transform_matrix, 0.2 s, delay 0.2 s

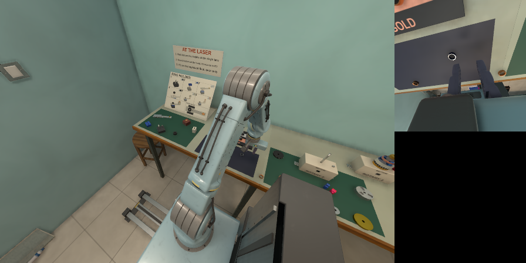R -38 -448 62, 0 1 -100, -100 1 0, 28. Base. Camera -20 112 648, 36 -64 -68, -87 -49 0
matrix: -0.008 -1.000 0.003 -0.038 -1.000 0.008 0.008 -0.448 -0.008 -0.003 -1.000 0.062; gripper: 0.028
base: 0.000 0.000 0.000

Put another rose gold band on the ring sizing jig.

matrix: -0.007 -1.000 0.001 -0.107 -1.000 0.007 0.011 -0.378 -0.011 -0.001 -1.000 0.060
